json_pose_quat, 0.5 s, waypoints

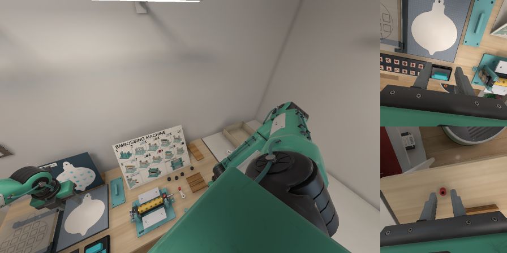R 256 -405 37, 0 0 -100, 31 95 0, 28. L 610 159 231, 1 0 -100, -28 -96 0, 47. Base. Camera 116 -59 844, 54 -52 -66, -69 -73 0
{"right": {"position": [0.256, -0.405, 0.037], "rotation": [0.002, -0.158, -0.988, -0.002], "gripper": 0.028}, "left": {"position": [0.610, 0.159, 0.231], "rotation": [0.001, -0.990, 0.144, -0.006], "gripper": 0.047}, "base": [0.000, 0.000, 0.000]}

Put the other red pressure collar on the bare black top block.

{"right": {"position": [0.257, -0.408, 0.015], "rotation": [0.002, -0.159, -0.987, -0.002]}, "left": {"position": [0.634, 0.113, 0.198], "rotation": [0.000, -0.990, 0.144, -0.005]}}
